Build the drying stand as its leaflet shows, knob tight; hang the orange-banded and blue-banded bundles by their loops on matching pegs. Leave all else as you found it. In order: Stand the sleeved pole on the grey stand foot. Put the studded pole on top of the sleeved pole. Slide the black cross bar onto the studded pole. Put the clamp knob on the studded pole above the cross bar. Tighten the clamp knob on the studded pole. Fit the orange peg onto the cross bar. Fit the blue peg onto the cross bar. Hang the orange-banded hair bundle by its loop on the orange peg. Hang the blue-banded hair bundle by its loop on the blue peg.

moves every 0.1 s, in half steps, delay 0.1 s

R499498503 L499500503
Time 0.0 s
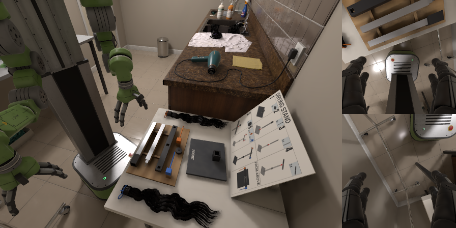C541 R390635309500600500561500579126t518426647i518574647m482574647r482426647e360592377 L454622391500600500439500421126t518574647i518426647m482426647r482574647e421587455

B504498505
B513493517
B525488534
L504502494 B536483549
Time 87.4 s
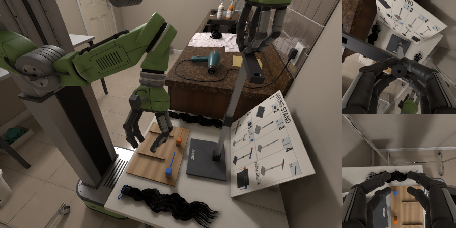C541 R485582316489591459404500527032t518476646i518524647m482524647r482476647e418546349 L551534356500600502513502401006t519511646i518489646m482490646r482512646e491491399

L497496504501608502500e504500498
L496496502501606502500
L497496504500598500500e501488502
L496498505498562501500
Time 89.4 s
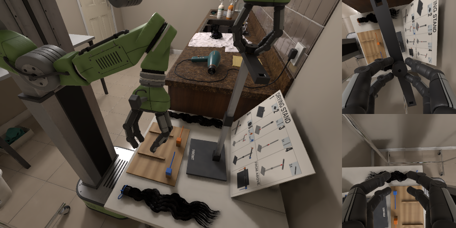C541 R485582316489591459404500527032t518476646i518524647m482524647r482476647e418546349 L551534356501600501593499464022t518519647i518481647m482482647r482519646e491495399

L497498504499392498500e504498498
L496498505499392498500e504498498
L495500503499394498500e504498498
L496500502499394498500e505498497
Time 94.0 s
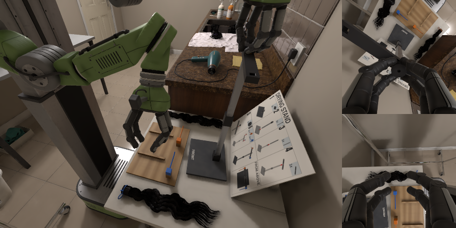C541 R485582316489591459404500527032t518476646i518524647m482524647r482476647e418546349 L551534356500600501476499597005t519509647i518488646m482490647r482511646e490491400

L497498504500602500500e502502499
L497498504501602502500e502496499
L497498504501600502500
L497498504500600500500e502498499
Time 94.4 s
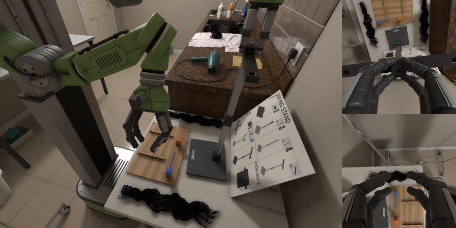C541 R485582316489591459404500527032t518476646i518524647m482524647r482476647e418546349 L552534356500600501550499586005t519509647i518488646m482490647r482511646e491492400

L496498502500602500500e504508498
L495498503500602500500e504504498
L497498504500600500500e502498499
L497498504503600501500e504496498
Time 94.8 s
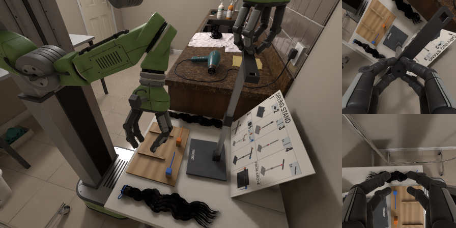C541 R485582316489591459404500527032t518476646i518524647m482524647r482476647e418546349 L551534356501600500596499527005t519509647i518488646m482490647r482511646e491492400

L497498504503598501500e504498498
L496498502500584500500
L496498505500568500500e503502501
L496498505500560500500
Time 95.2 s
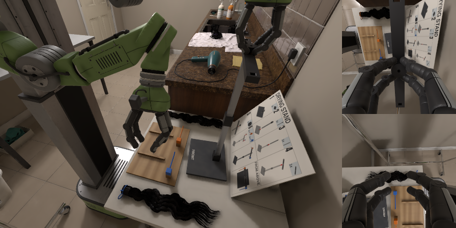C541 R485582316489591459404500527032t518476646i518524647m482524647r482476647e418546349 L552534356500600501592500461005t519509647i518488646m482490647r482511646e491491400

L497498504500560500500e504502498
Re504494498 L497498504500560500500
L497498504500558500500e504498498
L496500502500558500500
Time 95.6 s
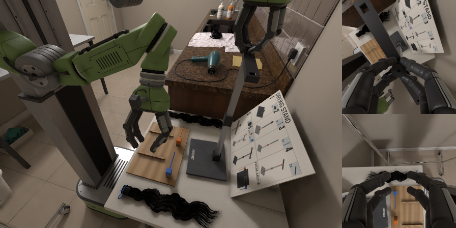C541 R485582316489591459404500527032t518476646i518524647m482524647r482476647e418546349 L552534356500600501565500424005t519509647i518488646m482490647r482511646e491491400

L496500502500558500500e504502498
L496498502500560500500e504504498
L497498504500560500500e504504498
L497500504500558500500
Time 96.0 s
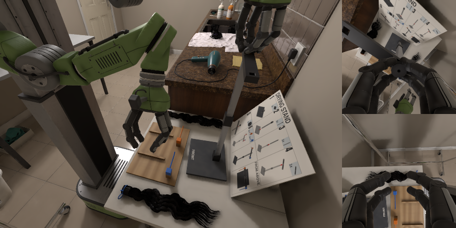C541 R485582316489591459404500527032t518476646i518524647m482524647r482476647e417546349 L552534356500600501526500403004t519509647i518488646m482490647r482511646e491491400

L497500504500558500500e502496499
L496498505500560500500e504502498
L496498505500560500500
Re504498500 L497500504500560500500e504504498
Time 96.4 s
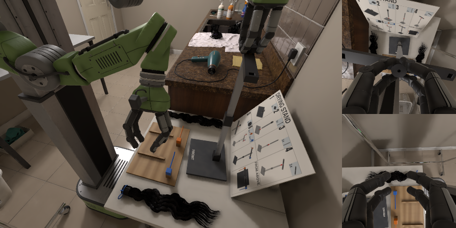C541 R485582316489591459404500527032t518476646i518524647m482524647r482476647e418546349 L551534356500600501482501402004t520508647i518488646m482492647r482511646e491491400

L496500502500560500500
L496498502500560500500
L496498502500556500500e504492498
L497498504500542500500e505500497
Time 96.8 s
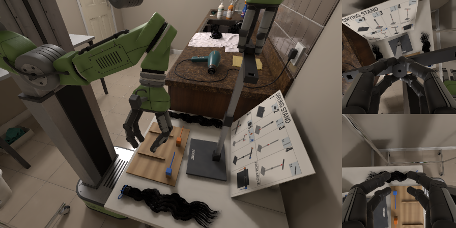C541 R485582316489591459404500527032t518476646i518524647m482524647r482476647e417546349 L552534356501600501441501419001t522505646i518488646m482496645r482511646e490491400

L497498504500528500500
L496496502500522500500
L496496502500522500500
L495496503500522500500
